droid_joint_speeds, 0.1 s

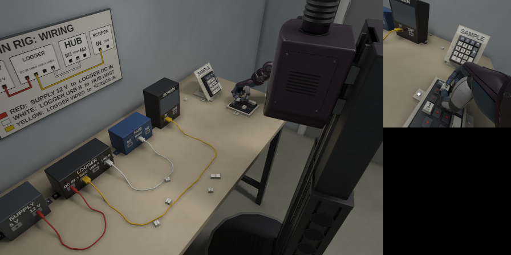R joints -64 60 23 107 89 -14 1, 273 -388 42, 10 39 -91, 97 -24 0, 6, tips 15 25 91, 15 50 92, 5 36 60, -8 34 54, -18 33 49. Torso joints 738. Base. Camera 74 677 730, 29 -72 -63, -92 -38 0

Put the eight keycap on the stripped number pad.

[0.09, -0.03, -0.06, -0.06, 0.05, -0.03, -0.10, 0.94, 0.000, 0.000, 0.000, 0.000, 0.000, 0.000, 0.000, 0.000, 0.000, 0.000, 0.000, 0.000, 0.000, 0.000, 0.000, 0.005, 0.000, 0.000, 0.00]
